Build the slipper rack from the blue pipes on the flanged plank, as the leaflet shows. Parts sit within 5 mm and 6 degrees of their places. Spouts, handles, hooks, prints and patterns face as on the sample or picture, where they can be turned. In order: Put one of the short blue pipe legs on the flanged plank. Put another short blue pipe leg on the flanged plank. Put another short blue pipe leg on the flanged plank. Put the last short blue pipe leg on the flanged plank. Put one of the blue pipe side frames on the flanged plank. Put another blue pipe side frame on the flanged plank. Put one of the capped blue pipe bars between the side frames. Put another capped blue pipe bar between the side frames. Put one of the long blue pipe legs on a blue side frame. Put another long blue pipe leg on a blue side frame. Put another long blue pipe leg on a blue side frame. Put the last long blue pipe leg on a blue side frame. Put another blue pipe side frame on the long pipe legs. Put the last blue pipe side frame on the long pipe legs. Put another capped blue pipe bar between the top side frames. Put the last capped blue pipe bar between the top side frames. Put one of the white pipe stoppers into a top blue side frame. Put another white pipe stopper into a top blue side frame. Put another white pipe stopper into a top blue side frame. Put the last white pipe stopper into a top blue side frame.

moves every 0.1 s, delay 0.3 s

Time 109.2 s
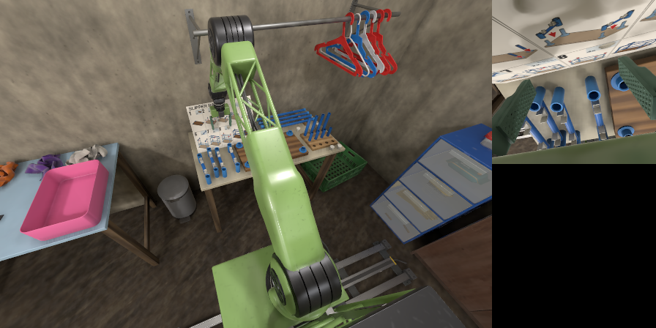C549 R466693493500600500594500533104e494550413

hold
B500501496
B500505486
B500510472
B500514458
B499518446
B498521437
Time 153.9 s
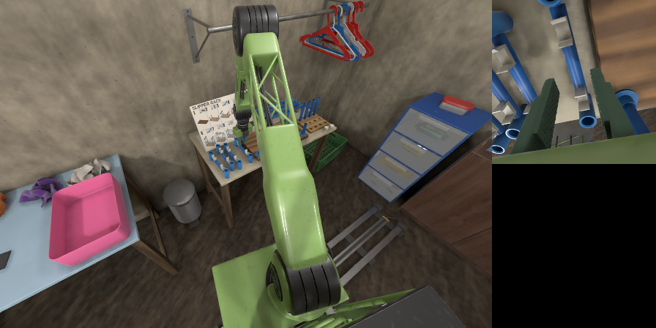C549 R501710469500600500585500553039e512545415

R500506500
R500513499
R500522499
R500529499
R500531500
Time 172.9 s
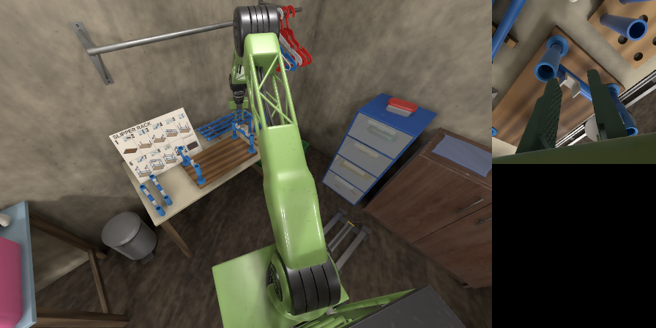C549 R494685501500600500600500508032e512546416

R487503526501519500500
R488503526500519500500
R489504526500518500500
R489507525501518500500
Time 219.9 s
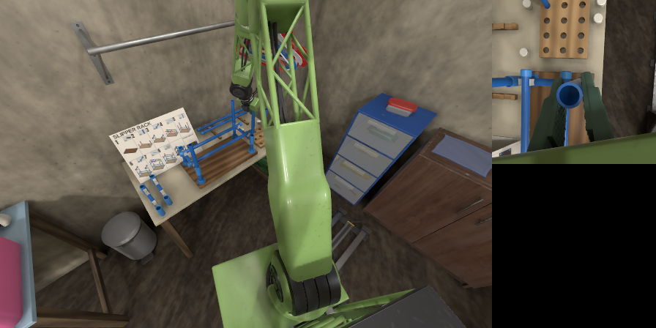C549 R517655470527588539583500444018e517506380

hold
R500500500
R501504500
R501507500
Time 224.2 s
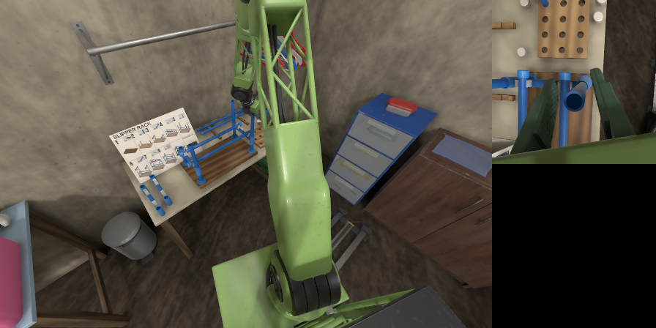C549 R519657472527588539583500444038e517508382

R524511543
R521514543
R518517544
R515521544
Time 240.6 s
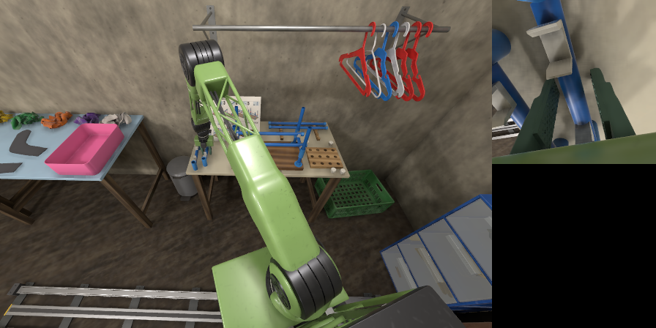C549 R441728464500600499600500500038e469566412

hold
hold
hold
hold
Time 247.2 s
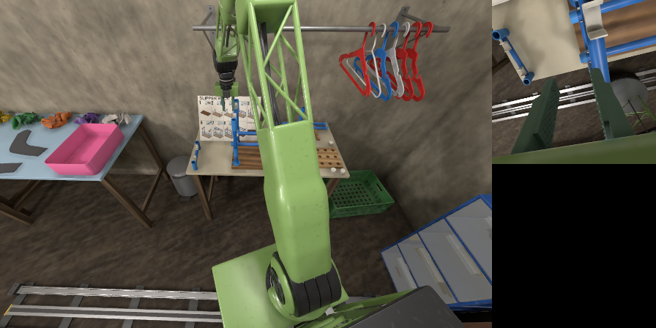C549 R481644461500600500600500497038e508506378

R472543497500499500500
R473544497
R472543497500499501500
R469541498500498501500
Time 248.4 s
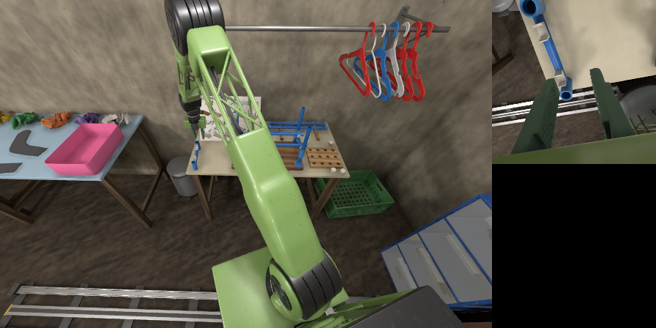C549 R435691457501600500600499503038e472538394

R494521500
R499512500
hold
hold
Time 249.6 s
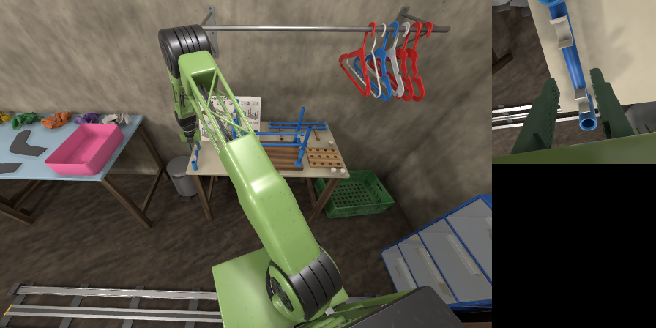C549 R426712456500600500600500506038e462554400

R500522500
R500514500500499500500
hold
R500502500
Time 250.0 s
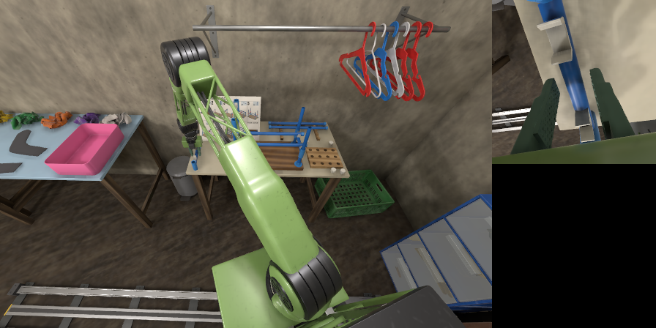C549 R426724456500600500600500506038e459563404

hold
R500500500500500500462
hold
hold
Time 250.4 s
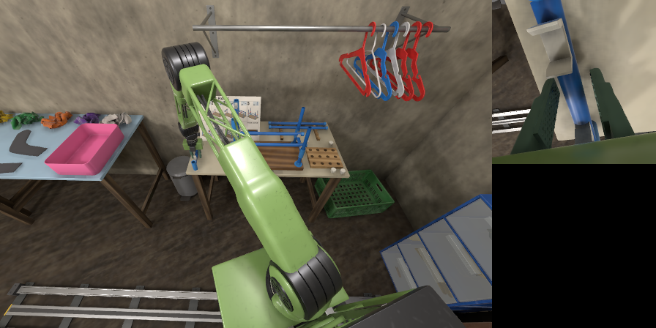C549 R426728456500600500600500507038e458566405

hold
hold
hold
hold
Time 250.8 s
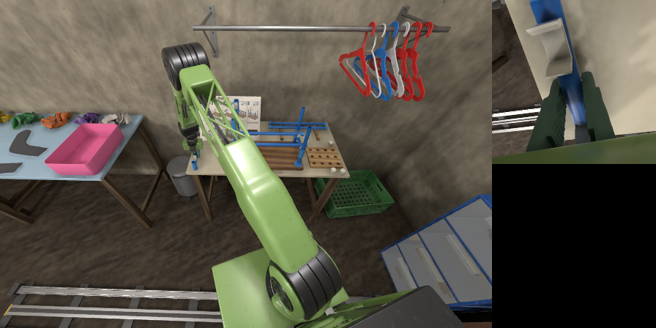C549 R426728456500600500600500507019e458566405

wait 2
R500499500
R500496500
R501490500
R504480499
R509469498500499500500
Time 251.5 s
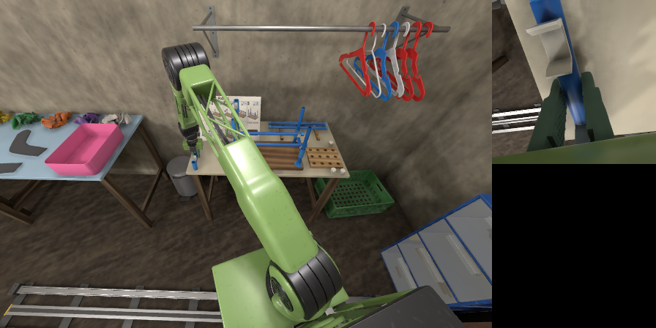C549 R426728456500600500600500507019e458566405

R515459497500497500500
R520453496500497500500
R523452496500497499500
R523452496500496499500
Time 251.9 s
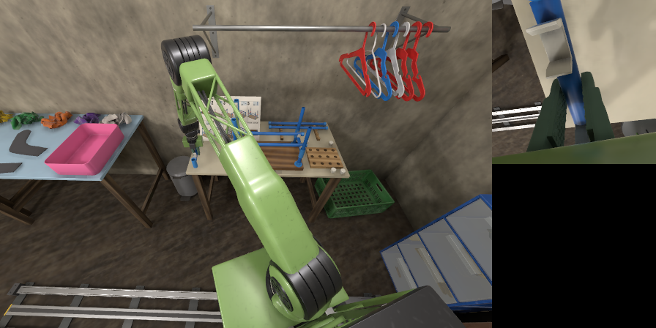C549 R428720456500600500600500508019e461559403

R524452495499496500500
R524451495499496500500
R522451495500496500500
R521451495500496499500
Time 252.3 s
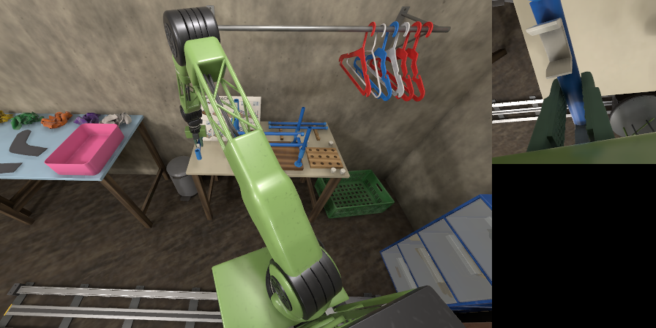C549 R437699454500600500599500513019e471542396

R522451495500496499500
R521451496500496500500
R521451495499496500500
R522451494499496500500
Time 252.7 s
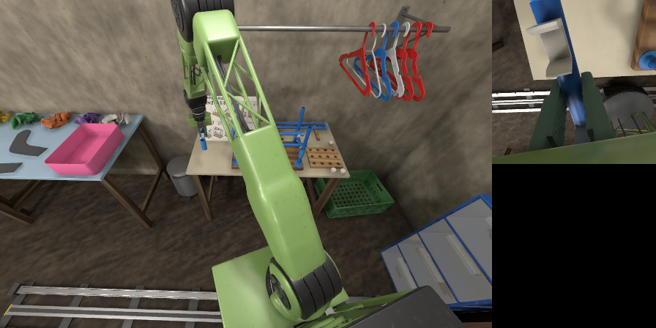C549 R447678452500600500598500519019e481525387

R523452493500496500500
R524452492500496500500
R523456493500496499500
R521462494499496499500
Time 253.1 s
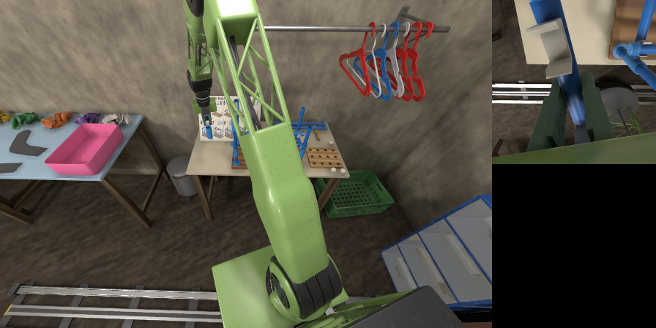C549 R456657450500600500597500525019e492511377

R516472495499497500500
R511484497500498500500
R506493499
hold
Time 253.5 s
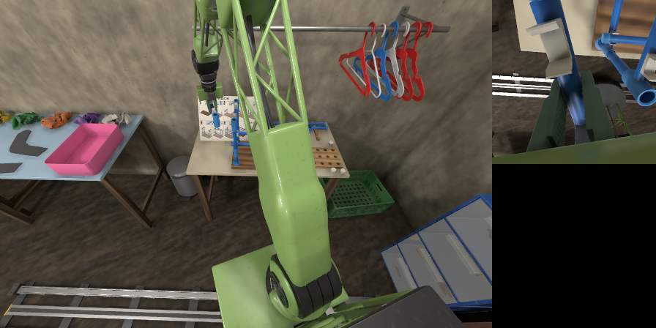C549 R466638447500600500595500531019e502500366

hold
hold
hold
hold
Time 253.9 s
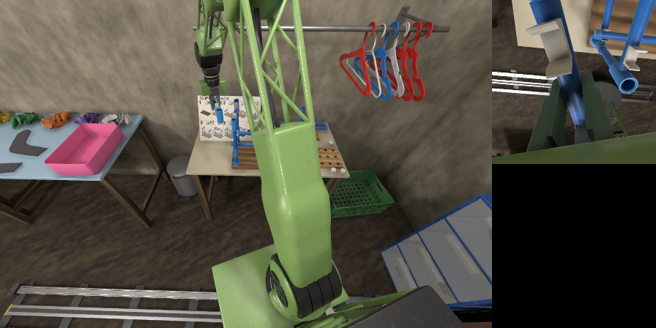C549 R470633446500600500594500533019e505497363

B499497497
B495489487
R501500500 B491476474
B487463462
B484453452
B484446446
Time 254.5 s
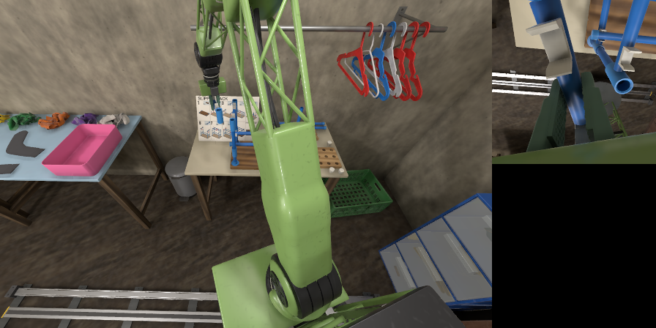C549 R470633446501600500594499533019e505497363

B486443443
B488444444
B491449449
B495457457
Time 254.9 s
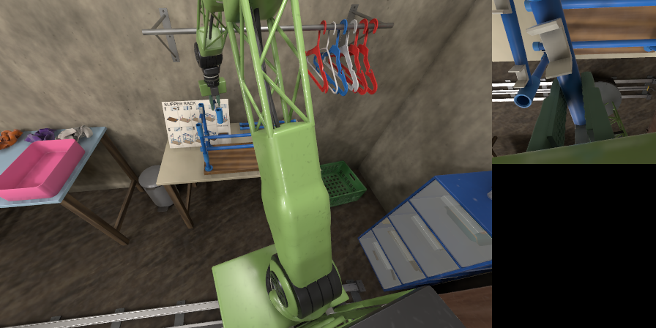C549 R469633446500600500594500533019e505497363

B497468467
B499481480
hold
hold
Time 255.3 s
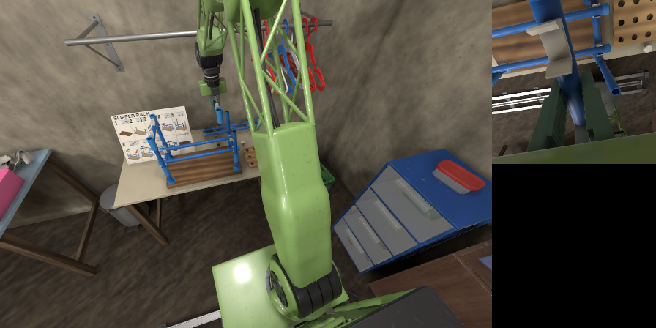C549 R469633446500600500594500533019e504497363

hold
hold
hold
hold
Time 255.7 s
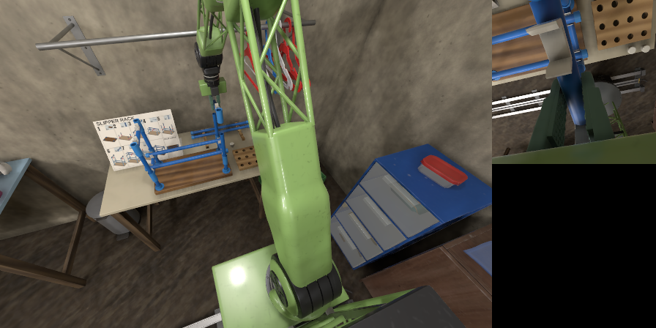C549 R469633446500600500594500533019e505497363

R500505500
R501512500
R501523500
R502529500
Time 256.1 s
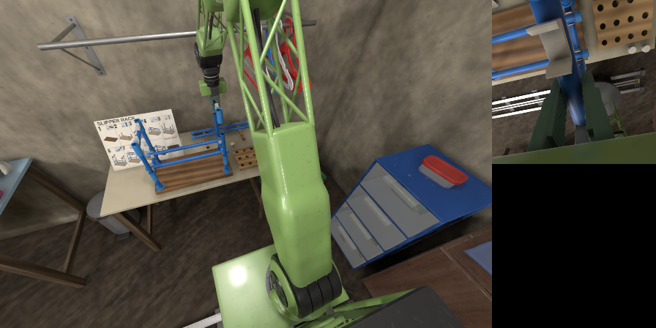C549 R469633446500600500594500533019e505497363

R501529501500500501500
R501524501
R501517500
R500514500
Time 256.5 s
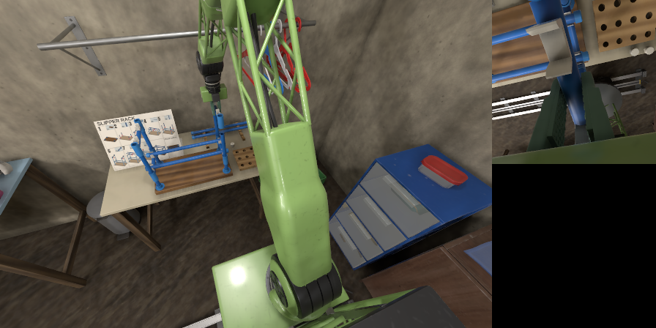C549 R470642446500600500594500533019e503500368

R500511500
R500511500
R500513500
R500515500
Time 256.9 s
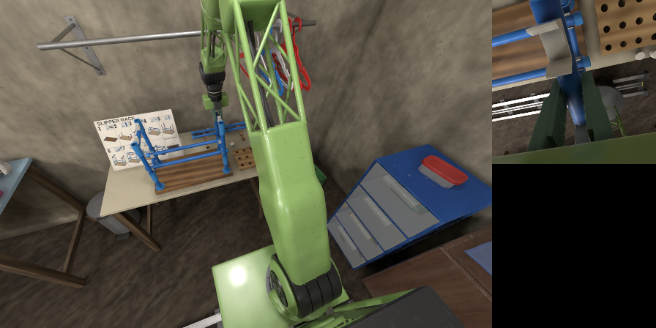C549 R470651446500600500594501533019e501504372

R500515500
R500513500
R500509499
hold
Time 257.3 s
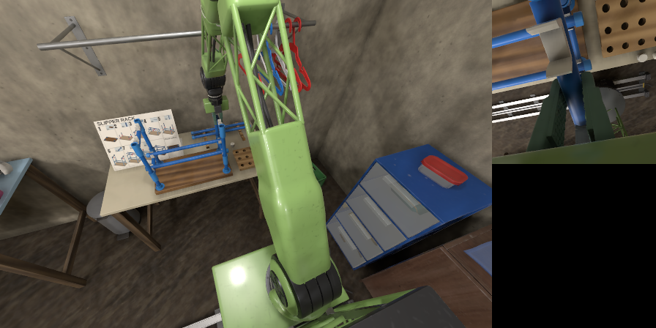C549 R470655446499600500595501533019e500506375

R500507499
R500505500
R500503500
R500501500
R500500500
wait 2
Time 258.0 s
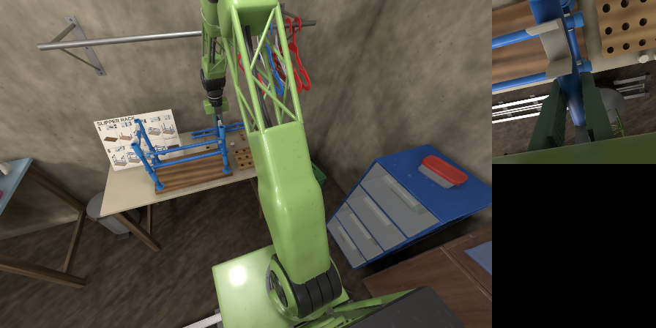C549 R470656446499600500594500533019e500507375

R500500500499500500519
hold
hold
hold
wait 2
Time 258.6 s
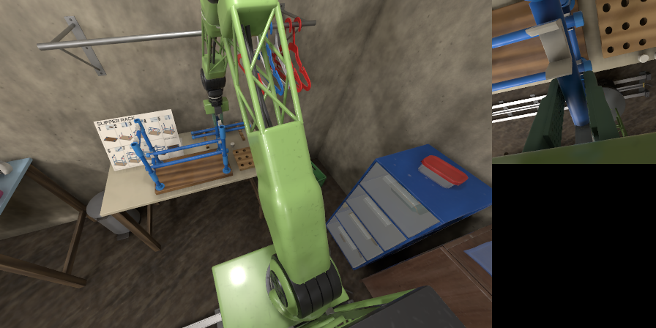C549 R470656446499600500595501533030e500507375

R500498500
R501494500501499500500
R502486500501497500500
R502475501500493500500
R503468506500489500500
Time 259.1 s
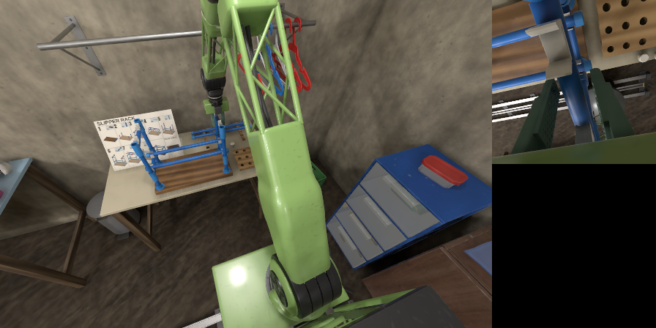C549 R470656446499600499595501533038e500507375

R504464512500485500500
R507470519500483500494
R510482527500482500500
R513497534500482500500
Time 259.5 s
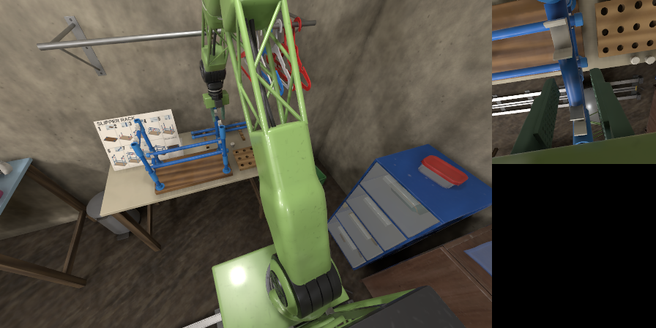C549 R471646447499600500591500542038e503502370

R515509538500482500500
R515518539500482499500
R514523538500482499500
R511529535500482500500
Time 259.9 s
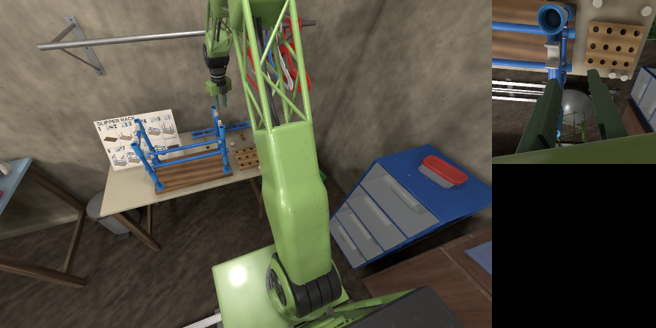C549 R475638458499600500576501565032e507503373

R509534532500482500500
R503536530501483500500
R496535531501483500500
R490533532501482500500
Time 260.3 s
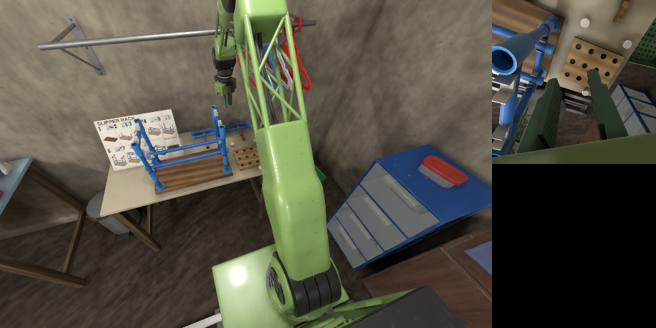C549 R481647474500600499556501583032e508514387

R485532534501482500500
R482529535501482500500
R479528536500482500500
R478529536500482500500
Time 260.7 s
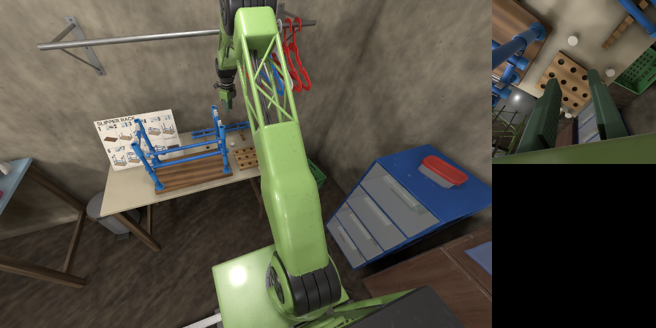C549 R480663488500600499532501595032e505529401

R478531535501482500500
R479534532501483501500
R480537529501483501500
R485540524501484500500
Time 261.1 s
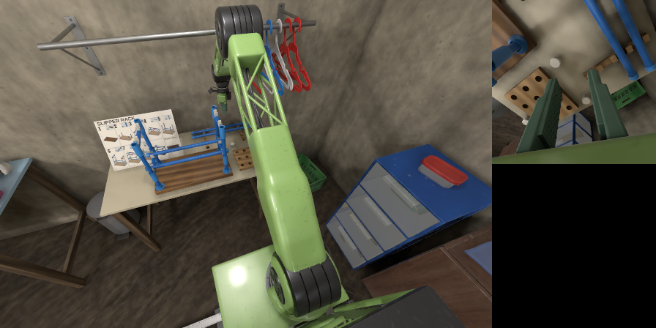C549 R471675504501600499505501600032e499547413

R490540516501486500500
R494533509501490500500
R497523504500494500500
R499512501
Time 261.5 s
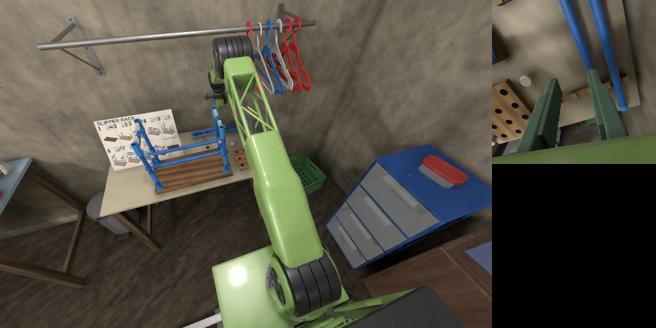C549 R463691516500600499479501598032e494567423

hold
hold
hold
hold
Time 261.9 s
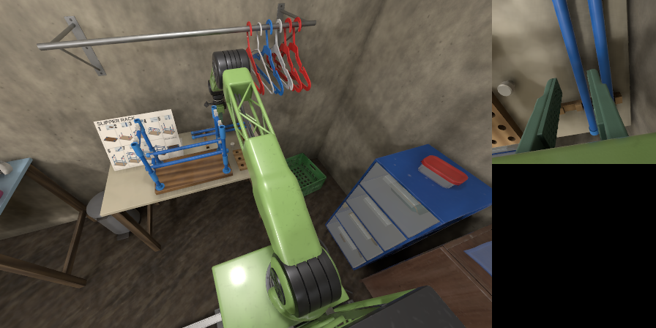C549 R461702519500600499469501595032e492576426

hold
R500500499
hold
R499500500
hold
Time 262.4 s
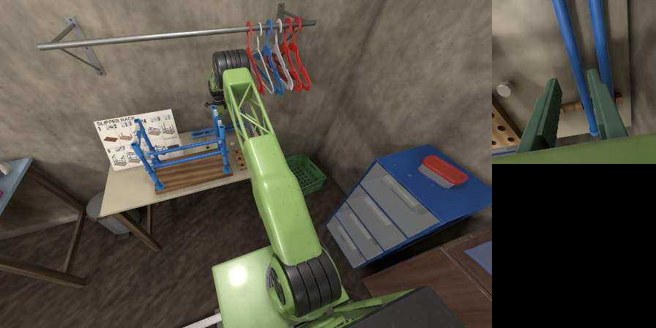C549 R461702518500600500469500595032e492576426

hold
R500505500500499500500
R500512500
R501523500
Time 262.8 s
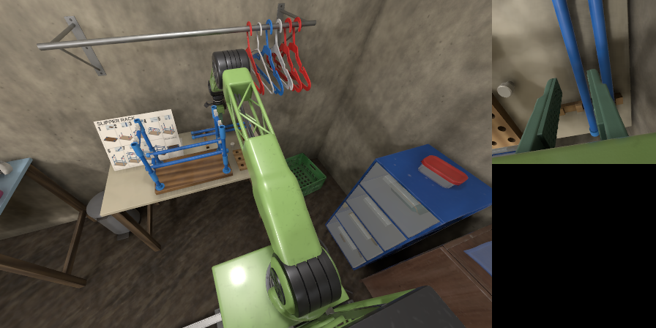C549 R461702518500600500469500595032e492576426

R501530500501500501500
R500535500
R500535500
R500534500
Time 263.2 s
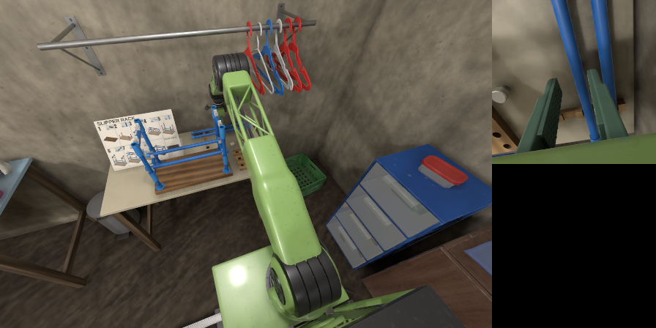C549 R461709518500600500468500595032e491579428

R500532500
R500524500
R500516500
R500507500
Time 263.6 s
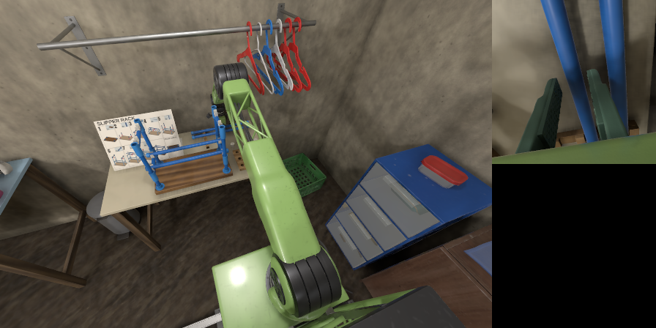C549 R461724518500600500468500595032e491589431

hold
hold
R500500500500499500468
hold
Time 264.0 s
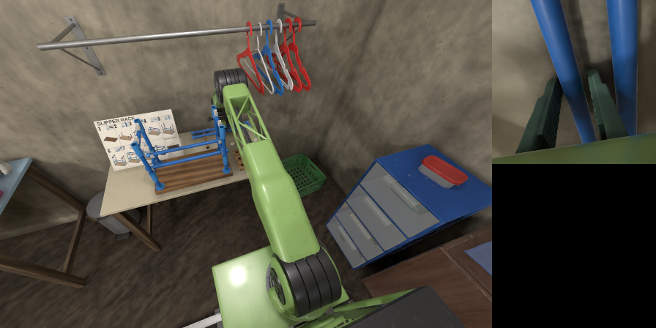C549 R461730518500600500468499595032e490595432

hold
hold
hold
hold
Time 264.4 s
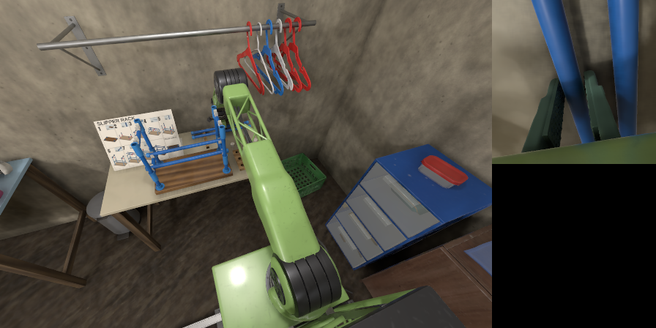C549 R461730518500600500467499594020e490595432

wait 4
R500498500
R500493500
R500486500
R500474500
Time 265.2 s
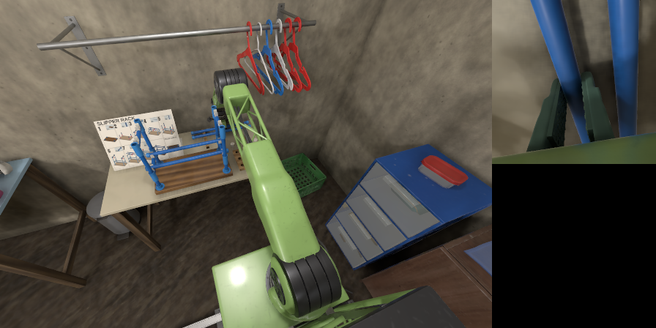C549 R461730518500600500467499594019e490595432

R500463500
R500453500
R500448500
R500446500
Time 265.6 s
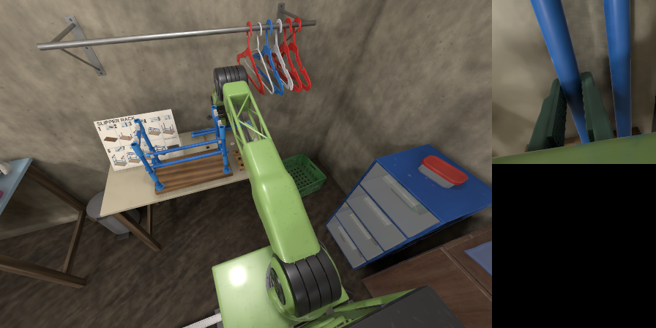C549 R461724518499600501467499594019e491590431

R500446499
R498447494
R497448488502500499500
R495451480504500499500
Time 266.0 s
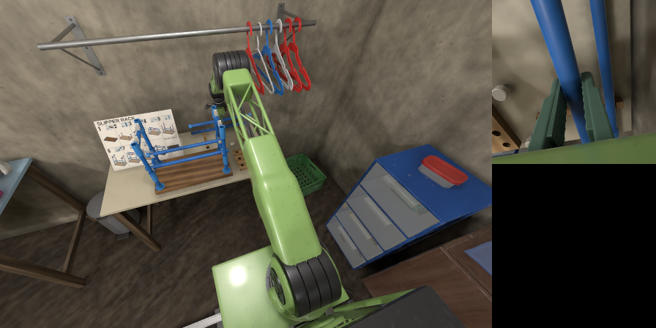C549 R461702518499600501467499594019e492576426

R492456474505500499500
R490460468506500499500
R489463464506500498500
R489465462506500498500
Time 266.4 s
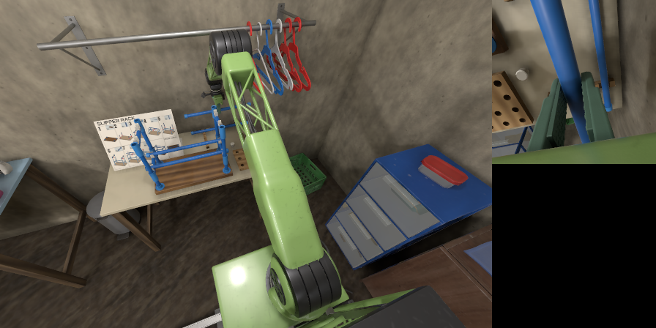C549 R460680513500600504467496594019e493557417

R488467461505500499500
R487467461503500499500
R485468460502500499500
R484470460
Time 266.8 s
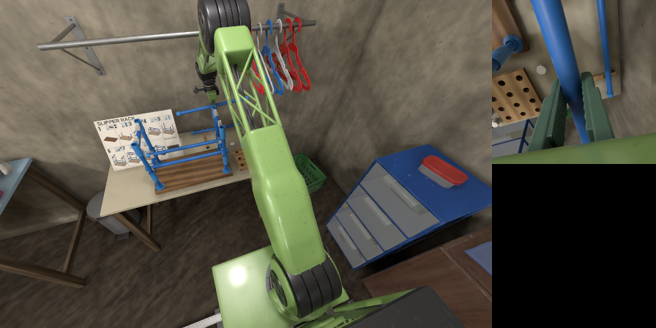C549 R456664498502599514467488594019e490536401

R483470458
R483472457
R482475456498500500500
R482481454497500501500
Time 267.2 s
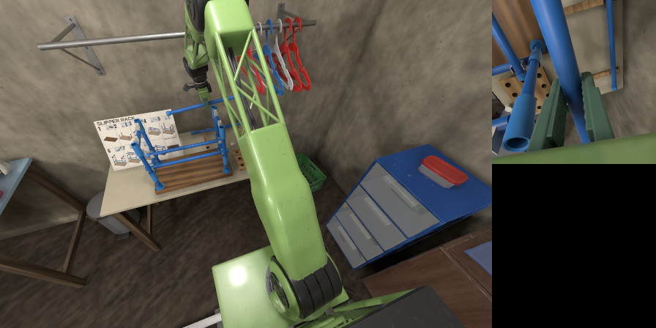C549 R450650481503598518467484593019e488520385

R482488451496500501500
R482495448495500501500
R483501447494500501500
R483505447493500501500
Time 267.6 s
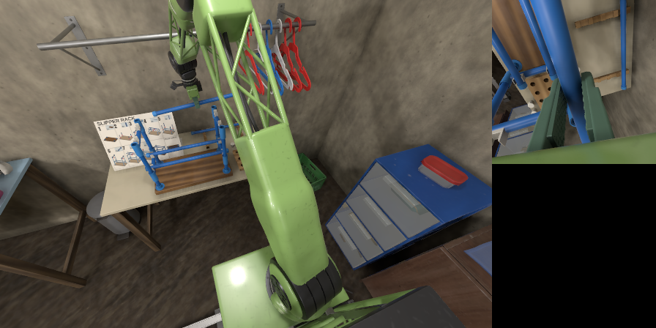C549 R442639461503599516467486593019e487508371

R483506448493500501500
R484508452494500501500
R487508458494500501500
R491508471
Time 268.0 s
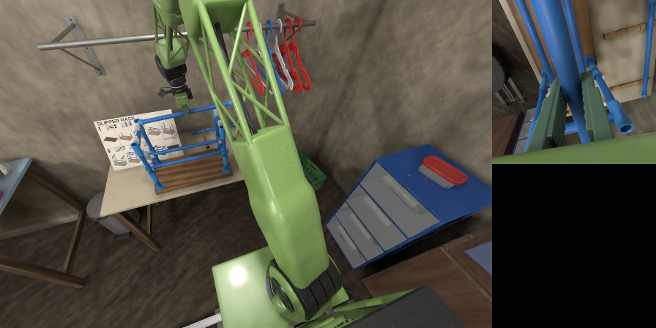C549 R435639438501600509467492594019e484502360

R495507484497500501500
R498505494
hold
hold
